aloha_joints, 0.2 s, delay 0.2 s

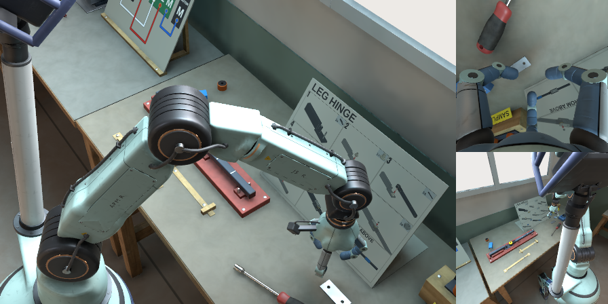R joints 20 22 93 5 57 -61, 467 -168 933, -2 1 -100, 78 63 -1, 48, tips 0 -32 132, 28 16 133, -28 16 132. Torso joints 208. Base. Camera 2 -694 1996, 27 62 -74, 92 -39 1
[0.345, 0.390, 1.615, 0.079, 0.992, -1.061, 0.34, 0.000, -0.032, 0.132, 0.028, 0.016, 0.133, -0.028, 0.016, 0.132, 0.208, 0.000, 0.000, 0.000]

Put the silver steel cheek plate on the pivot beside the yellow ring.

[0.394, 0.476, 1.560, 0.080, 0.958, -0.801, 0.34, 0.000, -0.032, 0.132, 0.027, 0.016, 0.132, -0.027, 0.015, 0.132, 0.208, 0.000, 0.000, 0.000]
